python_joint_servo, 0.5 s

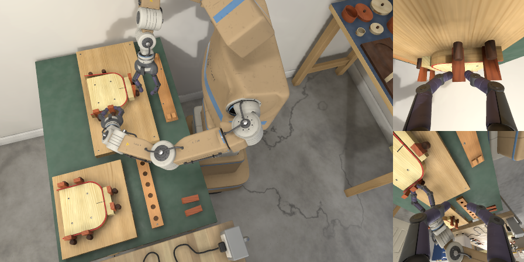R joints 112 13 -97 107 -60 12 35, 359 -3 242, 8 37 -93, -92 39 7, 31, tips 0 -24 146, 0 24 146. L joints 70 12 -87 47 -36 29 -43, 531 -5 95, 13 -83 -54, 99 16 -1, 21, tips 0 19 146, 0 -18 146. Torso joints 566. Base. Camera 294 635 1327, -10 -37 -92, -99 12 6
right.servo_j([1.963, 0.219, -1.688, 1.867, -1.050, 0.206, 0.605])
right.gripper.move(0.031)
right.move_thumb(0.000, -0.024, 0.146)
right.move_index(0.000, 0.024, 0.146)
left.servo_j([1.224, 0.212, -1.514, 0.816, -0.624, 0.511, -0.743])
left.gripper.move(0.021)
left.move_thumb(0.000, 0.019, 0.146)
left.move_index(0.000, -0.018, 0.146)
torso.move(0.566)
base.move(0.000, 0.000, 0.000)

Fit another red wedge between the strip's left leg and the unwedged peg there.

right.servo_j([1.963, 0.219, -1.689, 1.863, -1.049, 0.208, 0.602])
left.servo_j([1.215, 0.213, -1.513, 0.819, -0.615, 0.498, -0.746])
left.gripper.move(0.005)
left.move_thumb(0.000, 0.001, 0.138)
left.move_index(0.000, 0.007, 0.135)
